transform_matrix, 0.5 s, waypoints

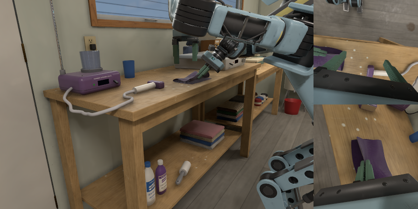R 497 67 886, 53 45 -72, 82 -8 56, 2. L 453 262 987, -1 0 -100, 11 99 0, 110. Camera -20 1035 1064, 61 -74 -28, -78 -63 -4
right matrix: -0.192 0.825 0.532 0.497 0.890 -0.083 0.449 0.067 0.414 0.559 -0.718 0.886; gripper: 0.002
left matrix: -0.993 0.115 -0.010 0.453 0.115 0.993 0.000 0.262 0.010 -0.001 -1.000 0.987; gripper: 0.110

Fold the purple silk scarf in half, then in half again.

right matrix: -0.179 0.821 0.543 0.494 0.893 -0.096 0.439 0.067 0.412 0.563 -0.716 0.886; gripper: 0.021
left matrix: -0.993 0.115 -0.010 0.453 0.115 0.993 0.000 0.263 0.010 -0.001 -1.000 0.987
